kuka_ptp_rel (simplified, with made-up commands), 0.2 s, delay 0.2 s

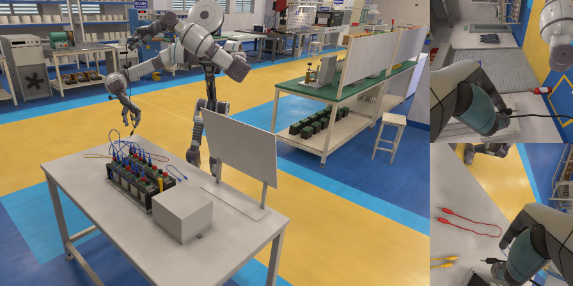R joints 54 62 -34 109 96 -72 -124, 663 -293 204, 67 26 -70, -64 67 -37, 17, tips 21 32 153, 23 84 155, 9 54 93. L joints 112 17 -59 106 70 -58 -35, 658 -243 668, 76 -35 -54, 35 93 -11, 0, tips 22 -43 153, 24 -70 155, 9 -56 79. Torso joints 493. Base. Camera 2153 636 920, -87 -23 -44, -27 96 3

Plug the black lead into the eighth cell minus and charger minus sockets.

R: PTP_REL {A1 0.86, A2 -2.02, A3 -0.98, A4 -1.58, A5 -1.88, A6 -0.28, A7 0.03}
R: GRIP(16.5)
L: PTP_REL {A1 0.02, A2 -0.01, A3 0.00, A4 0.03, A5 -0.03, A6 -0.02, A7 0.05}
